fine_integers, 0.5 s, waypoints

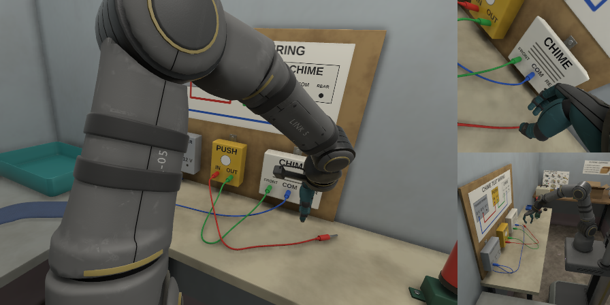R 480 -121 946, -3 0 -100, 100 5 -3, 25, tips 13 20 104, 17 58 105, 3 58 105. Base. Camera -29 -121 1243, 88 35 -33, 40 -91 9
47996,-12139,94590,-21458,-22651,362,2504,1273,2047,10414,1738,5821,10500,307,5802,10486,0,0,0

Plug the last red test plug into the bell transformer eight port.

53032,-18820,91393,-13243,-28470,-25,2488,1290,2049,10411,1736,5827,10498,303,5806,10487,-1,3,0
